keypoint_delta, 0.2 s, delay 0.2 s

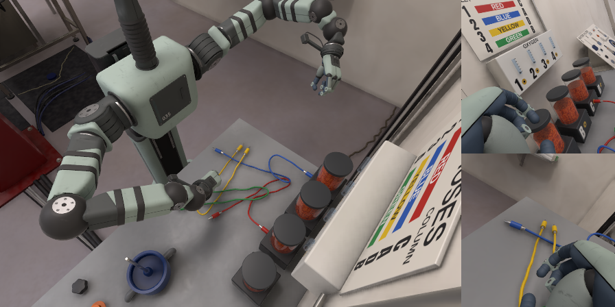R -106 803 414, -27 92 28, 71 -1 71, 14, tips 14 21 91, 14 58 91, 6 37 62, -8 33 56. L 252 576 602, -37 85 -38, -20 33 92, 14, tips 14 -21 90, 14 -58 92, 6 -36 63, -8 -34 55. Base. Camera 861, -2 83 55, 100 3 0

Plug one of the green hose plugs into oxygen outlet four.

R478523510483497443454497470t500500500m500500500r500500500 L500500500t500500500i500500499m500500499r500500500 B500500500
